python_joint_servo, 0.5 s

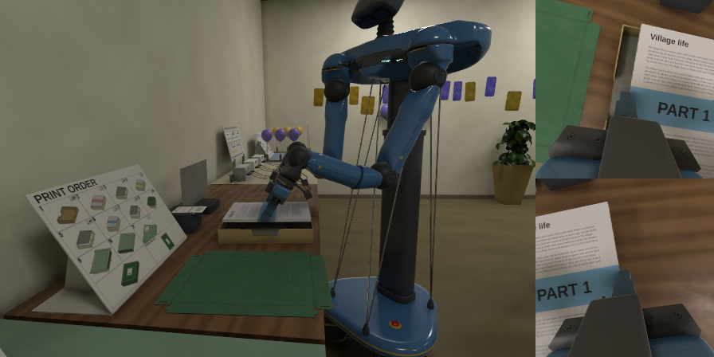R joints -21 3 115 -26 -101 48, 497 -160 81, 39 -32 -86, -60 -80 3, 0. L joints -16 21 91 9 -83 -19, 630 23 82, 42 -28 -86, -58 -81 -2, 0. Torso joints 604. Base. Camera 1106 832 395, -51 -84 -19, -85 52 -4
right.servo_j([-0.367, 0.052, 2.009, -0.461, -1.759, 0.842])
right.gripper.move(0.000)
left.servo_j([-0.276, 0.368, 1.581, 0.162, -1.440, -0.332])
left.gripper.move(0.000)
torso.move(0.604)
base.move(0.000, 0.000, 0.000)

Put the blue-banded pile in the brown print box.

right.servo_j([-0.410, 0.097, 1.872, -0.452, -1.671, 0.924])
left.servo_j([-0.221, 0.383, 1.470, 0.211, -1.358, -0.403])
